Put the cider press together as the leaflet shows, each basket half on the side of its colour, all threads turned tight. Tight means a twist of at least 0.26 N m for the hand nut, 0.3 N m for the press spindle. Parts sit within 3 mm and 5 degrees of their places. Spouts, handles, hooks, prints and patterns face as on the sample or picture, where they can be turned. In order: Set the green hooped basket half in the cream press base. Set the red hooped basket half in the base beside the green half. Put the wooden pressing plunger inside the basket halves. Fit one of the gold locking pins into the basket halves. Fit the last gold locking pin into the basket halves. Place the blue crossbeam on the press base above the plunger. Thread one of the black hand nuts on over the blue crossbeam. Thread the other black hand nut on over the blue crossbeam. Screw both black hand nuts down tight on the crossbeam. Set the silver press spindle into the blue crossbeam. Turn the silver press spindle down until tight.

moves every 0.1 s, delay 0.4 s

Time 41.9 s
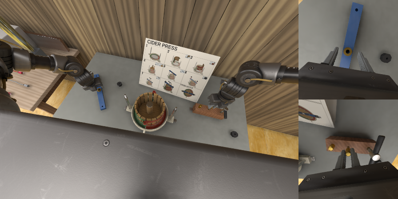C563 R594661319500600500600500505015e635556292 L408675360489595530594500535060e375565318

R473450501499504500500
R460460503499505500500
R450470504500506500500
R444483504500506500500e459485533
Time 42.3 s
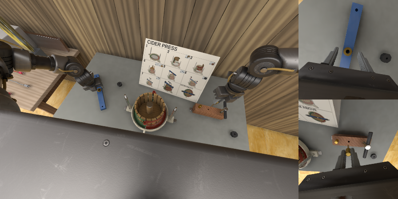C563 R592643320500600501600500504015e637544290 L407676360489595530594500535060e375566318

R441492503500506500500e452491535
R440498500500506500500e449497534
R441500497500507500500e450498530
R441500493500507501500
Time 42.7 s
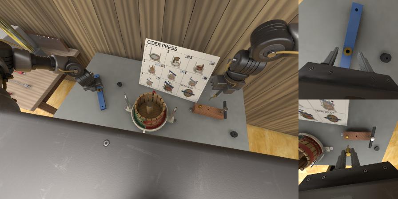C563 R578626321500600500600500497015e628533298 L408676360489595530594500535060e375566318

R441499489500507501500
R442499484500507500500e441491519
R444500480500507500500e437486514
R446500476500506500500
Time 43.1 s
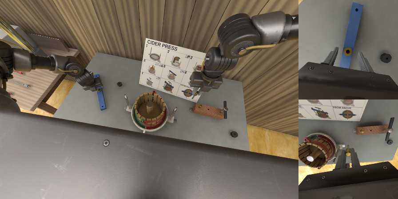C563 R554624320501600500599499488015e608530311 L408675360489595530594500535060e375565318

R447500471500506501500
R450501468500506501500
R452504467500506500500
R453509468500505500500
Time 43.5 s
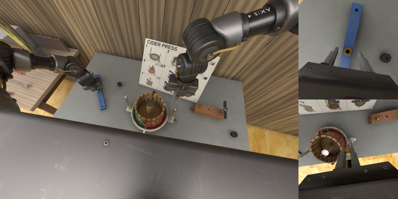C563 R533624315501600500598499480015e584527319 L408675360489595530594500535060e375565318

R456514471500504501500
R467520478500503501500
R480524486500503500500
R491522493
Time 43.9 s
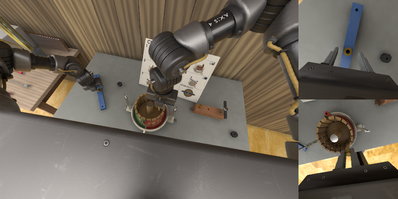C563 R509624302501600500595500470015e560528321 L408675360489595530594500535060e375565318

R498515498e496519501
R500508500e502513502
Re501506501
hold
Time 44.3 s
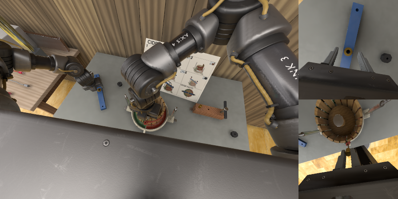C563 R496632292501600500594499465015e543536319 L408676360489595530594500535060e375565318

hold
hold
hold
R500501499499500501500
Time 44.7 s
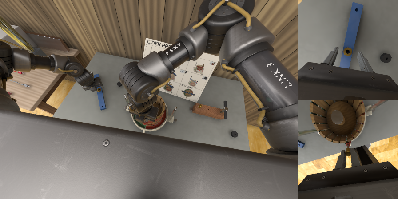C563 R494636292500600500594500465015e541541319 L408675360489595530594500535060e375565318

R500502499
R500504499
R500505500
R500506500
R501506500
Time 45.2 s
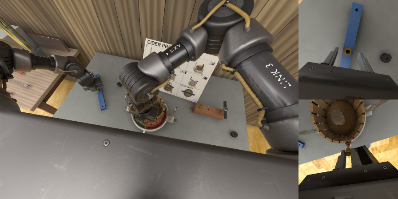C563 R494637292500600500594500465015e542542320 L408676360489595530594500535060e375566318

R501506500
R500506500
R500506500
R500506500
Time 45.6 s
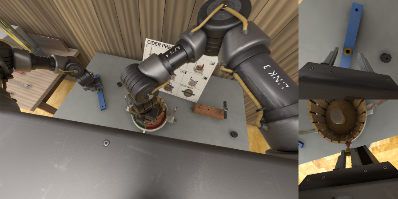C563 R494639292500600499594500465015e542544320 L408676360489595530594500535060e375566318

R500506500
R500506500
R501505500
R500505499
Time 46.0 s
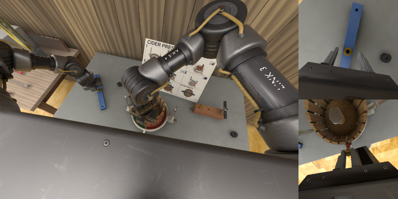C563 R494641292500600499594500465015e541546320 L408676360489595530594500535060e375566318

R500506499
R500506499
R500506500
R500506500
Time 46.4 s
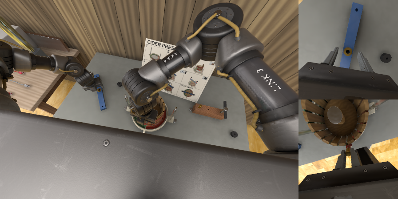C563 R494644292500600499594500465015e541548320 L408676360489595530594500535060e375566318

R500506500
R500505500
R500505500
R500506500
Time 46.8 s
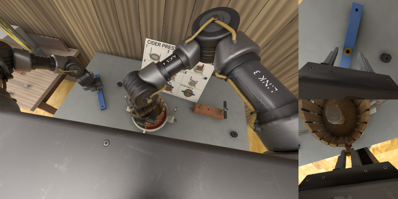C563 R494646292500600499594500465015e541550320 L408676360489595530594500535060e375566318

R501505499
hold
hold
hold
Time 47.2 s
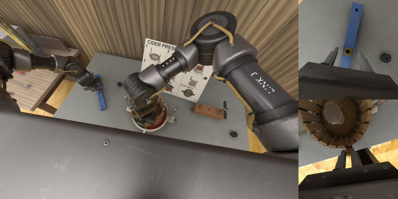C563 R494649292500600499594500465015e541552320 L408676360489595530594500535060e375566318

R500500500500500500511
hold
R500499500
R500498500
R500493500
